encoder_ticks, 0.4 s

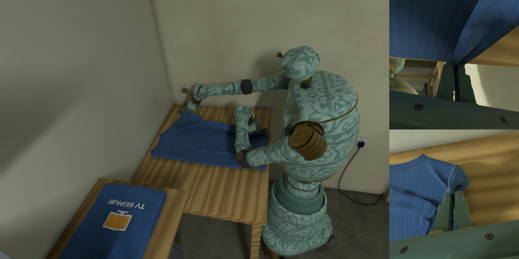R joints 72 22 -54 72 58 -91 62, 716 -202 151, 61 -8 -79, 1 -99 11, 4. L joints 55 -9 -74 87 109 -110 127, 256 -176 58, -47 -29 -83, 15 -96 26, 4. Torso joints 299. Base. Camera 239 951 1042, 27 -72 -64, -96 -25 -12
2869,2302,1434,2867,2710,1010,2756,4,2670,1944,1209,3040,3286,802,3495,4,299,0,0,2048

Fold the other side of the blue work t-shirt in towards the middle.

2871,2256,1418,2846,2694,1017,2744,7,2672,1967,1198,3076,3279,799,3506,6,299,0,0,2048
